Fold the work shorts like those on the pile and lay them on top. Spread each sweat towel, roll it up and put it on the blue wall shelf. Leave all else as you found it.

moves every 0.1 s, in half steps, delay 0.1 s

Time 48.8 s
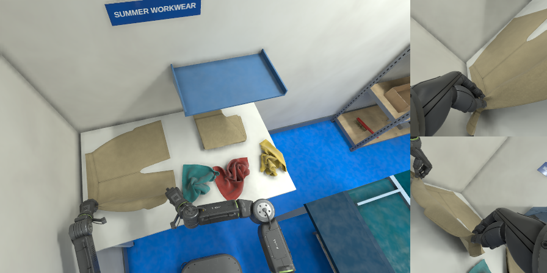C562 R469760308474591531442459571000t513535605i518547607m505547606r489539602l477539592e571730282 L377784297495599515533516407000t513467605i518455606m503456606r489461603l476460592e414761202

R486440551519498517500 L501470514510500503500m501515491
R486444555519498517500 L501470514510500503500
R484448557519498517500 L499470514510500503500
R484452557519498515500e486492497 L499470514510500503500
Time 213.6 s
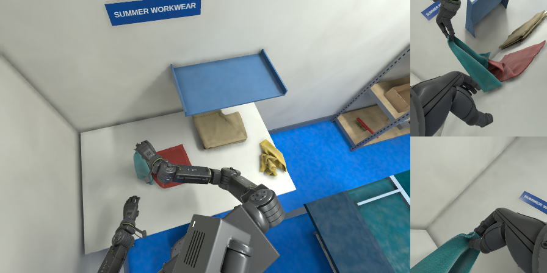C562 R434732353450570551451429550001t514525605i518539605m506539605r489538602l477547592e541738320 L429781297499591542501542409053t513493604i517428605m503428605r490427602l477426592e416722190

R508556556496500496500
R506550560496500496500
R505546564
R505542568498500498500
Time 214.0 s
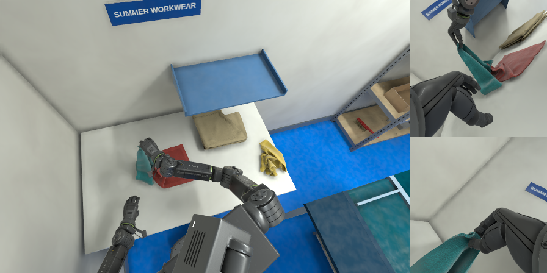C562 R435742363452573549449431552001t514525606i518539605m506539605r489538602l477547592e542737321 L429781297499591542501542409053t513493604i517428605m503428605r490427602l477426592e416722190

R505538570498500496500
R503534572
R501528574496500498500
R501524574496500498500e482472527
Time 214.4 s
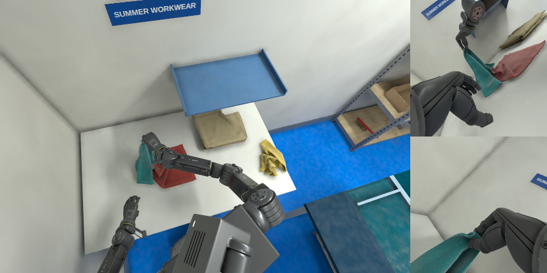C562 R435748375453574548448433553001t514525606i518539605m506539605r489538602l477547592e541735324 L429781297499591542501542409053t513493604i517428605m503428605r490427602l477426592e416722190

R501520576
R504516578498500496500
R504512578
R503506566498500498500
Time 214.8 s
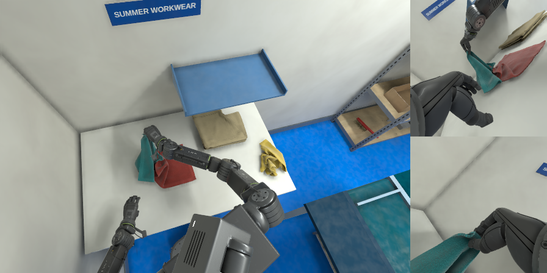C562 R434752388454576547447435554001t514525606i518539605m506539605r489538602l477547592e537730329 L429781297499591542501542409053t513493604i517428605m503428605r490427602l477426592e416722190

R502504552
R502500532
hold
hold
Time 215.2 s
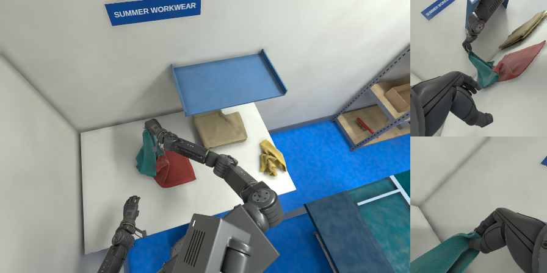C562 R434753396455576546446435554001t514525606i518539605m506539605r489538602l477547592e534727330 L429781297499591542501542409053t513493604i517428605m503428605r490427602l477426592e416722190

hold
hold
hold
hold
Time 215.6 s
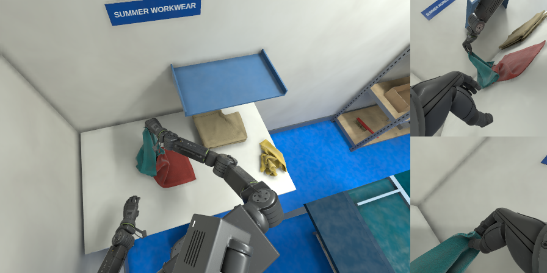C562 R434753396455576546447435554001t514525606i518539605m506539605r489538602l477547592e534727330 L429781297499591542501542409053t513493604i517428605m503428605r490427602l477426592e416722190

hold
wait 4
R503486492500498500500
R503472484502496502500
R504454472504494504500
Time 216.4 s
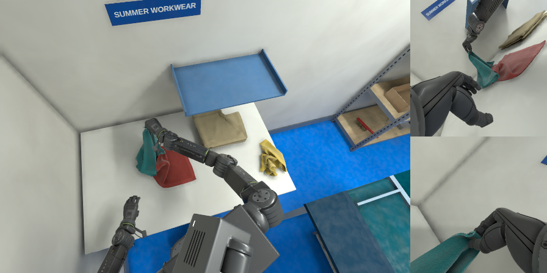C562 R434752396454576546446435554001t514525606i518539605m506539605r489538602l477547592e535727331 L429781297499591542501542409053t513493604i517428605m503428605r490427602l477426592e416722190

R505440462504492504500
R507432453504490506500
R509428451504490506500e538490521
R508428449504488506500
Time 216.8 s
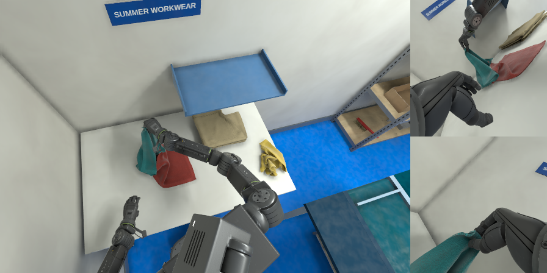C562 R435743390451574546446433550001t514525606i518539605m506539605r489538602l477547592e541726333 L429781297499591542501542409053t513493604i517428605m503428605r490427602l477426592e416722190

R508428449504488506500
R510430447504488506500
R510430447507488508500
R512432445507490508500
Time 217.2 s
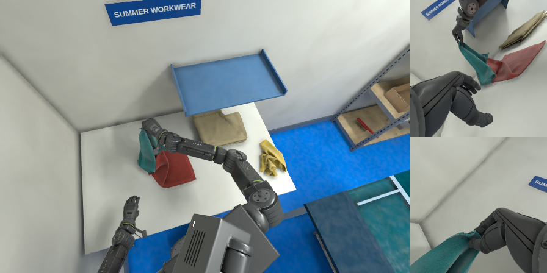C562 R436731381445571544445430545001t514525606i518539605m506539605r489538602l477547592e547725336 L429781297499591542501542409053t513493604i517428605m503428605r490427602l477426592e416722190

R512432445507490510500
R514434443505488510500
R514434443505488510500e521488511
R516436443505488510500e521488511
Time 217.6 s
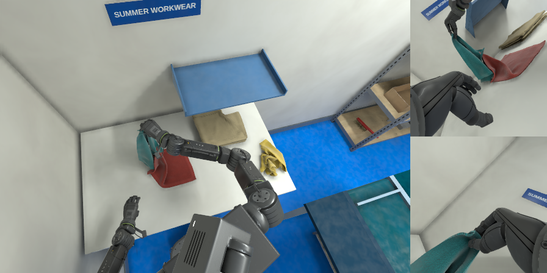C562 R437720372439567543446425539001t514526606i518539605m506539605r489538602l477547592e551724337 L429781297499591542501542409053t513493604i517428605m503428605r490427602l477426592e416722190

R514436441507488510500e517490509
R516438441507488510500e515492507
R516438441507488510500e513492507
R518440439507488512500e512494505
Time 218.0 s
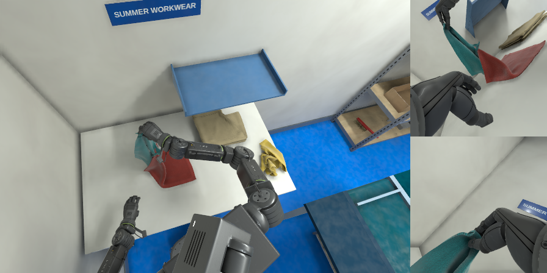C562 R439709362433562541447421533001t515526605i518540605m506539605r489538602l477547592e554722339 L429781297499591542501542409053t513493604i517428605m503428605r490427602l477426592e416722190

R518440439505488512500
R520442438505488510500
R518442439505488510500
R516452447505490508500
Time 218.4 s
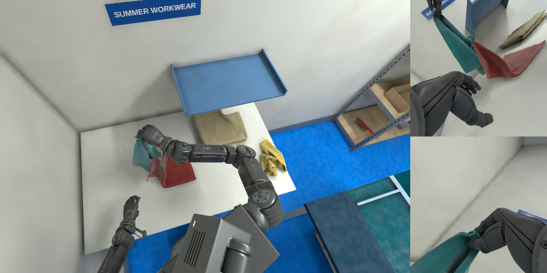C562 R442699352427557538450418527001t515526605i518540605m506539606r489538602l477547592e555721339 L429781297499591542501542409053t513493604i517428605m503428605r490427602l477426592e416722190

R513464457505492508500
R510478473
R507488485
hold
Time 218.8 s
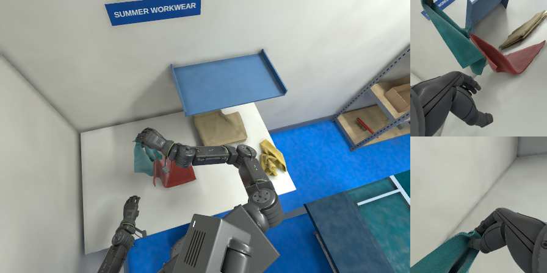C562 R443694346424553537452415523001t515526605i518540605m506539606r489538602l477547592e555721339 L429781297499591542501542409053t513493604i517428605m503428605r490427602l477426592e416722190

hold
hold
hold
hold
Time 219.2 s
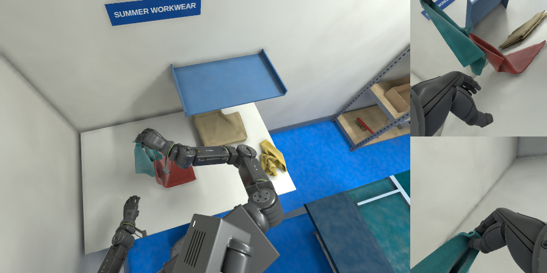C562 R443693345423553537452415523001t515526605i518540605m506539606r489538602l477547592e555721339 L429781297499591542501542409053t513493604i517428605m503428605r490427602l477426592e416722190

hold
hold
hold
hold
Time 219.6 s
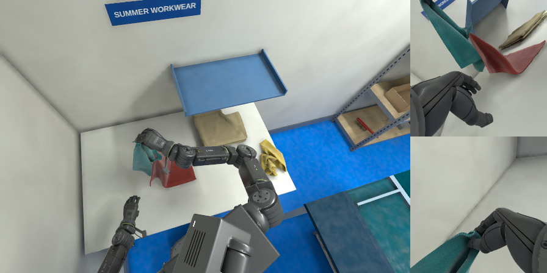C562 R443693345423553537452415523001t515526605i518540605m506539606r489538602l477547592e555721339 L429781297499591542501542409053t513493604i517428605m503428605r490427602l477426592e416722190

hold
hold
hold
hold
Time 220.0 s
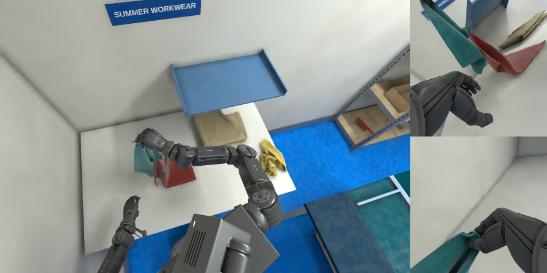C562 R443693345423553537452415523001t515526605i518540605m506539606r489538602l477547592e555721339 L429781297499591542501542409053t513493604i517428605m503428605r490427602l477426592e416722190

hold
hold
hold
hold
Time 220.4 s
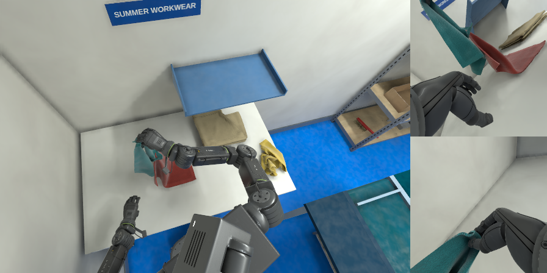C562 R443693345423553537452415523001t515526605i518540605m506539606r489538602l477547592e555721339 L429781297499591542501542409053t513493604i517428605m503428605r490427602l477426592e416722190

hold
hold
hold
hold
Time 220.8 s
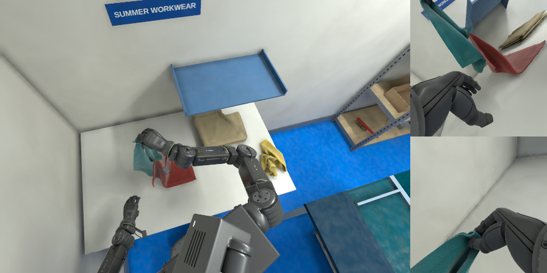C562 R443693345423553537452415523001t515526605i518540605m506539606r489538602l477547592e555721339 L429781297499591542501542409053t513493604i517428605m503428605r490427602l477426592e416722190

hold
hold
hold
hold
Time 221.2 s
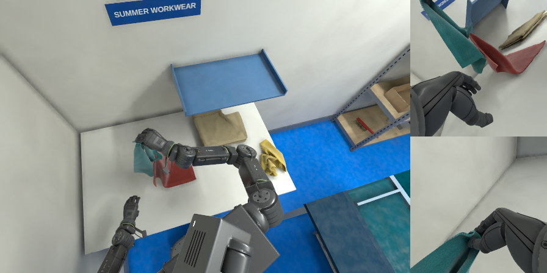C562 R443693345423553537452415523001t515526605i518540605m506539606r489538602l477547592e555721339 L429781297499591542501542409053t513493604i517428605m503428605r490427602l477426592e416722190

hold
hold
hold
hold
